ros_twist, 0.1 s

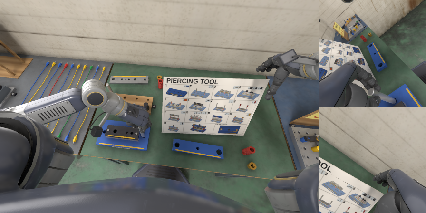R 432 -300 326, 0 0 -100, 100 0 0, 96, tips 15 -12 123, 21 106 124, 4 106 125, -13 107 122, -28 104 102. L 271 113 152, -1 0 -100, 1 100 -1, 6, tips 15 -33 124, 25 -52 126, 6 -56 125, -10 -42 56, -22 -42 51. Base. Head 8 62. Camera 97 9 693, 46 7 -88, 14 -99 0

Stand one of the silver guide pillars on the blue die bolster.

right_twist: {linear: {x: 0.000, y: 0.000, z: 0.000}, angular: {x: 0.00, y: 0.00, z: 0.00}}
right_gripper: {position: 0.096}
right_thumb: {thumb_x: 0.000, thumb_y: 0.000, thumb_z: 0.000}
right_index: {index_x: 0.000, index_y: 0.000, index_z: 0.000}
right_middle: {middle_x: 0.000, middle_y: 0.000, middle_z: 0.000}
right_ring: {ring_x: 0.000, ring_y: 0.000, ring_z: 0.000}
right_little: {little_x: 0.000, little_y: 0.000, little_z: 0.000}
left_twist: {linear: {x: 0.001, y: 0.001, z: -0.027}, angular: {x: -0.03, y: 0.03, z: 0.00}}
left_gripper: {position: 0.000}
left_thumb: {thumb_x: 0.000, thumb_y: 0.000, thumb_z: 0.000}
left_index: {index_x: 0.000, index_y: 0.000, index_z: 0.000}
left_middle: {middle_x: 0.000, middle_y: 0.000, middle_z: 0.000}
left_ring: {ring_x: 0.000, ring_y: 0.000, ring_z: 0.000}
left_little: {little_x: 0.000, little_y: 0.000, little_z: 0.000}
cmd_vel: {linear: {x: 0.000, y: 0.000}, angular: {z: 0.00}}
head: {pan: 0.00, tilt: 0.00}
